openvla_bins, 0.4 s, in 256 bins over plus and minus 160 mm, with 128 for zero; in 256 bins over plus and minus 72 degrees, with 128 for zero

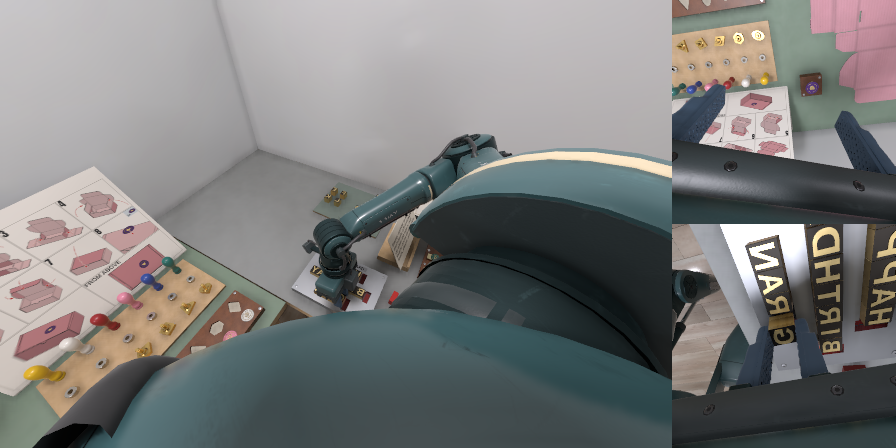R 12 183 562, 9 75 66, 47 -61 63, 23. L -561 150 125, 0 66 76, -75 50 -43, 110. Base. Head -41 49. Camera 593, 0 -66 -75

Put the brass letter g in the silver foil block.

128 129 133 128 128 128 0 128 128 128 128 128 128 255 128 128 128 128 128
